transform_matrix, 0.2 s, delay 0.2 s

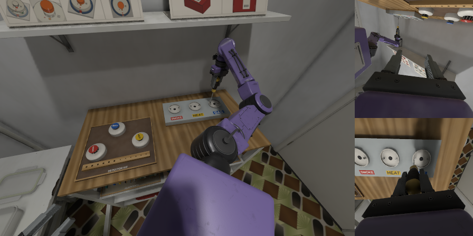R 174 -760 220, 1 1 -100, -64 -76 -1, 30. L 396 81 194, 0 -100 -6, 100 0 -1, 60. Base. Head -62 49. Camera 86 -69 647, 30 -58 -76, -89 -46 0
right matrix: 0.764 -0.645 0.008 0.174 -0.645 -0.764 0.006 -0.760 0.002 -0.010 -1.000 0.220; gripper: 0.030
left matrix: -0.006 1.000 0.003 0.396 0.057 0.004 -0.998 0.081 -0.998 -0.005 -0.057 0.194; gripper: 0.060
base: 0.000 0.000 0.000
head: -1.091 0.856

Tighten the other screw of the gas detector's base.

right matrix: 0.580 -0.815 -0.002 0.171 -0.815 -0.580 -0.001 -0.763 0.000 0.002 -1.000 0.207; gripper: 0.020
